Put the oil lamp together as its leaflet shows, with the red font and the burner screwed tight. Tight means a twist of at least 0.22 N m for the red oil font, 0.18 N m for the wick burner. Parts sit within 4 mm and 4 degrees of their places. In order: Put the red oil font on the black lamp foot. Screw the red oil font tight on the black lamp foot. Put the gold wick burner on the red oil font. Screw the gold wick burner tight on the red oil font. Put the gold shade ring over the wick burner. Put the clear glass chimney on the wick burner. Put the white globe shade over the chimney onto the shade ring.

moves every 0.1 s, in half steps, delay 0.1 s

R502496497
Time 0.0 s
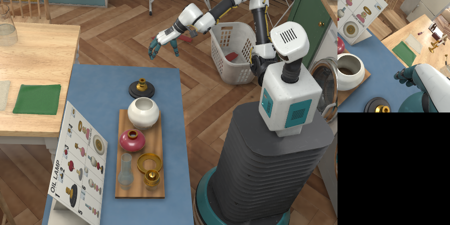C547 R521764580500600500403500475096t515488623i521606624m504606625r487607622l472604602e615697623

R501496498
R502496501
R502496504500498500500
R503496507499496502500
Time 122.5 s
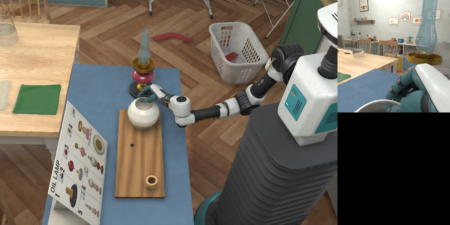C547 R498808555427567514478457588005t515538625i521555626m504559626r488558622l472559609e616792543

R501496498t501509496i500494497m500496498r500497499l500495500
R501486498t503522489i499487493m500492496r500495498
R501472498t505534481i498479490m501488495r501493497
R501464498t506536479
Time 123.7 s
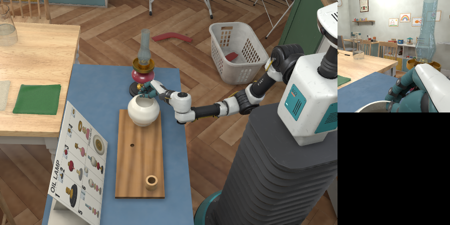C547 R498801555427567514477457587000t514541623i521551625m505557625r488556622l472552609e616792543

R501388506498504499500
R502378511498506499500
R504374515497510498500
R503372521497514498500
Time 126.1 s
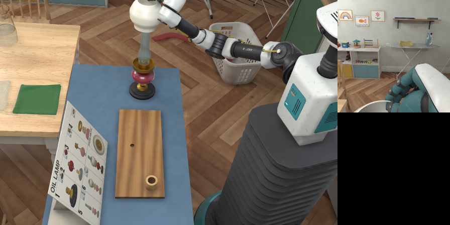C547 R500715616444573540524469592000t515542623i522552625m505557625r488556622l472552609e578745579

hold
R504496498
R506494499
R507494497
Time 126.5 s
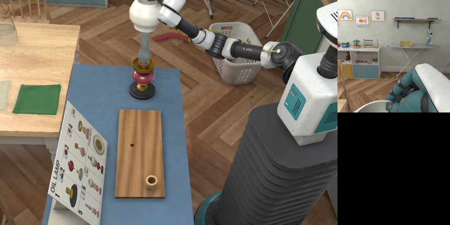C547 R500716616444573539524469592000t515541623i520552625m504556625r488555621l472552609e579745579

hold
hold
hold
R502518497
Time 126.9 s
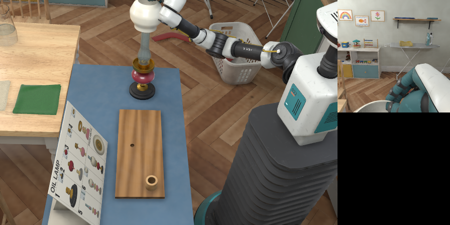C547 R501716616444573540524469592000t515541623i520552625m504556625r488555621l472552609e579745579

R502544497
R503560499500500500500
R503562499
R502566497500500500500
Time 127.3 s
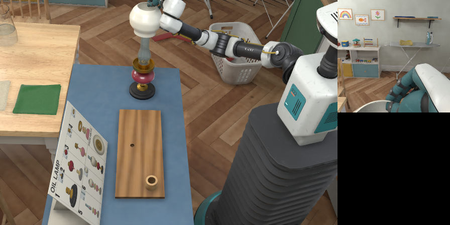C547 R501724616444573540524468592000t515541623i520552625m504556625r488555621l472552609e585747583

R503566495
R501566496500500500500
R502566497
R501566496500500500500
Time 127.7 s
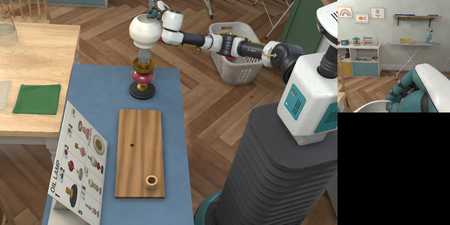C547 R501739616444572541524467591000t515541623i520552625m504556625r488555621l472552609e592750587

R502566497t509535479i499482491m500490495
R501566498500500500500
R501564498
R501560496
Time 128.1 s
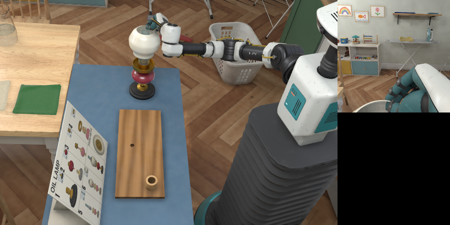C547 R500754616444572541524466591000t515541623i522552625m504556625r488555621l472552609e596756586

R501550496500500500500
R502526497
hold
hold
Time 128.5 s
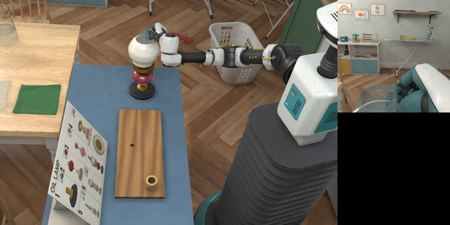C547 R500765616444572542524466591000t515541623i522552625m504556625r488555621l472552609e598762582

hold
hold
R502494497499500502500
R502496497
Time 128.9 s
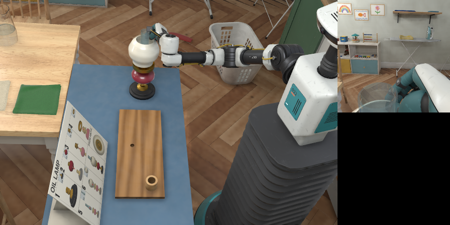C547 R500765616444572542524466591000t515541623i522552625m504556625r488555621l472552609e598761582

R503502495
R506508494
R507506500
R506502506500500500500
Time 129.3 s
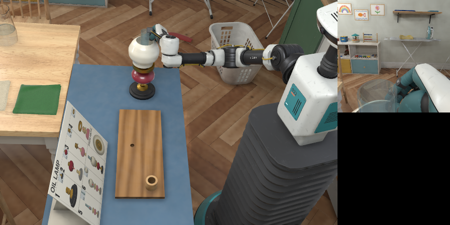C547 R501767615444572542524466591000t515541623i522552625m504556625r488554621l472552609e599762582

R504502505
R503504499501500498500
R500502493503500499500
R499502487503500499500
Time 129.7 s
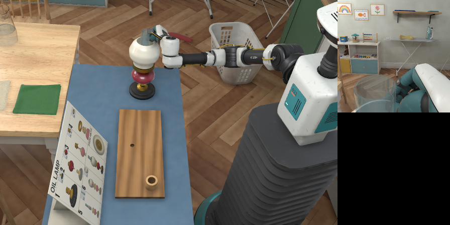C547 R501768616444572542524465591000t516542623i522552625m504556624r488554621l472552609e600762583

R500500490503500499500
hold
hold
R502496494500500500500
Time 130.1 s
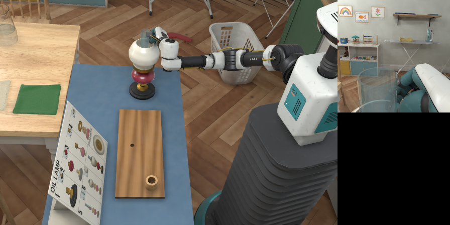C547 R501769615445571544524463590000t516541623i522552625m504556624r488554621l472552609e599764580

R501500491503500499500t506527486i498487494m501492496r500496498
R500500493503500499500t502510497i499495499m500497499r500499499
Rt500499500i500501500m500501500r500501500l500501500
R503498499500500500500t500497500i500503500m500503500r500503500l500504500
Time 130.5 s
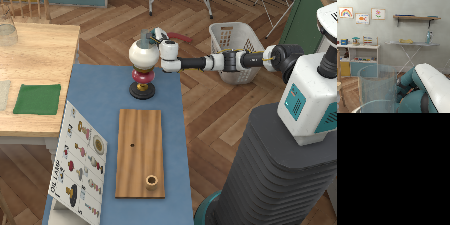C547 R501770614445570545523461589000t516541624i522552625m504556625r488555621l472552609e599766579

Rm500503500
hold
R502496497t500498500i500503500r500503500l500503500
R507490493m500499500l500502500
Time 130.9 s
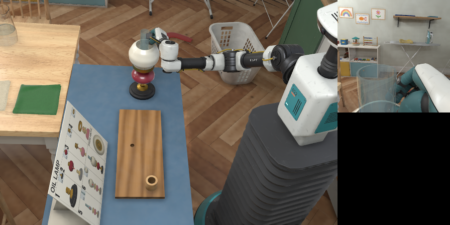C547 R501770614445570545523461589005t515538624i522555625m504559625r488557621l472556609e599766579

R512484489t500495500i500506500m500502500r500504500l500507500
R516476487l500507500
R518472483t500493500i499507500m500505500r500505500l500508500
R523470480501502498500t500484500i499514500m500513500r500513500l501512500
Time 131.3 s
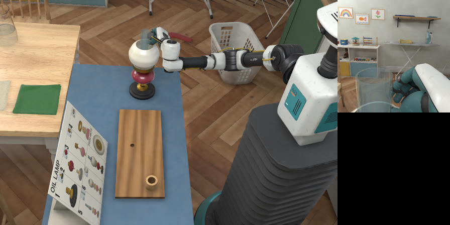C547 R503768613445570545523461589012t515533624i522560625m504561625r488561621l472562609e600764581

R527466475504502498500t500484500l500511500
R535462466511508491500t500489500l500509500
R542460456518514483500t500498500
R544458450523516480500
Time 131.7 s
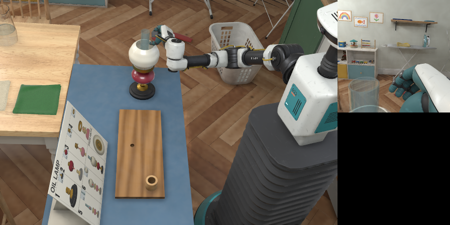C547 R509761608448570549524457587041t515517624i521573625m504573625r488574621l472575609e601764582

R545456448526518479500t500502500
R548458448526518479500
R546458449525518478500
R543460454523516480500
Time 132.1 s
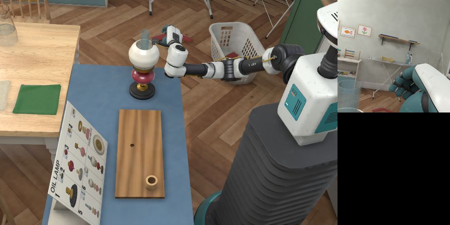C547 R519753598465566566527439575040t515519624i521574625m504574625r488574621l472577610e596772569

R537466460521514483500
R524480475512510489500
hold
hold
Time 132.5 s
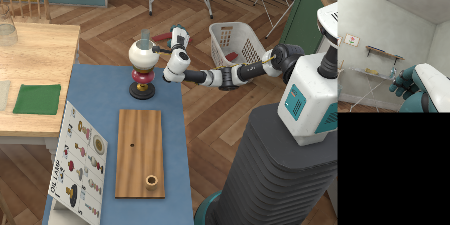C547 R526746591480560577525427563040t515519624i521574625m504574625r488574621l472577610e594776561

hold
hold
hold
hold
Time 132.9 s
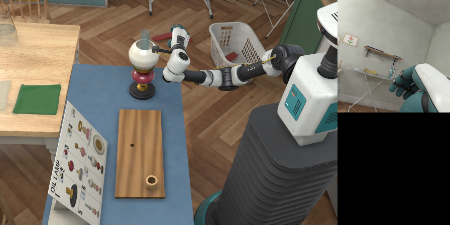C547 R526746591481560578525427563040t515519624i521574625m504574625r488574621l472577610e593776561

hold
hold
hold
hold
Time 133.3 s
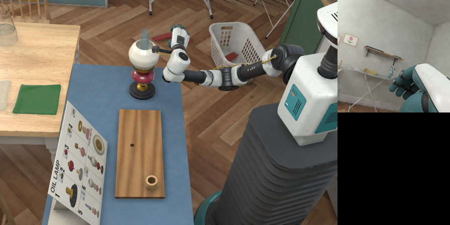C547 R526746591481560578525427563040t515519624i521574625m504574625r488574621l472577610e593776561

hold
hold
hold
hold
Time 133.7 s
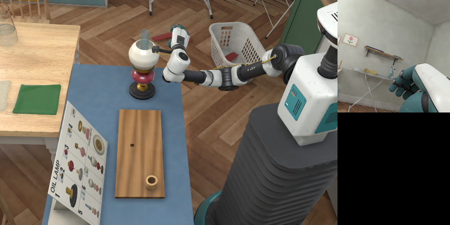C547 R526746591481560577525427563040t515519624i521574625m504574625r488574621l472577610e593776561

done
